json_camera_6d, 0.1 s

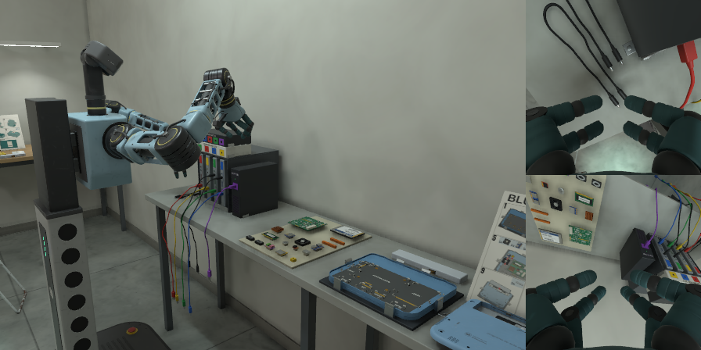R -75 -133 1390, 28 71 64, -85 -12 51, 36, tips 19 -26 111, 19 26 111, -19 18 131, -19 -19 131. L -381 17 1924, 14 96 24, 21 21 -96, 23, tips 19 20 109, 19 -20 109, -19 -20 109, -19 20 109. Base. Camera 1324, -1 -97 -24
{"right": {"position": [-0.075, -0.133, 1.390], "rotation": [-0.446, 0.689, -0.571, -0.848, -0.123, 0.515], "gripper": 0.036, "thumb": [0.019, -0.026, 0.111], "index": [0.019, 0.026, 0.111], "middle": [-0.019, 0.018, 0.131], "ring": [-0.019, -0.019, 0.131]}, "left": {"position": [-0.381, 0.017, 1.924], "rotation": [0.967, -0.189, 0.171, 0.209, 0.209, -0.955], "gripper": 0.023, "thumb": [0.019, 0.020, 0.109], "index": [0.019, -0.020, 0.109], "middle": [-0.019, -0.020, 0.109], "ring": [-0.019, 0.020, 0.109]}, "base": [0.000, 0.000, 0.000]}

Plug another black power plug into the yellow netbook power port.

{"right": {"position": [-0.075, -0.133, 1.390], "rotation": [-0.447, 0.689, -0.571, -0.849, -0.124, 0.514], "gripper": 0.036, "thumb": [0.019, -0.026, 0.111], "index": [0.019, 0.027, 0.111], "middle": [-0.019, 0.018, 0.131], "ring": [-0.019, -0.019, 0.131]}, "left": {"position": [-0.380, 0.040, 1.938], "rotation": [0.851, -0.187, 0.490, 0.519, 0.168, -0.838], "gripper": 0.023, "thumb": [0.019, 0.020, 0.109], "index": [0.019, -0.020, 0.109], "middle": [-0.019, -0.020, 0.109], "ring": [-0.019, 0.020, 0.109]}, "base": [0.000, 0.000, 0.000]}
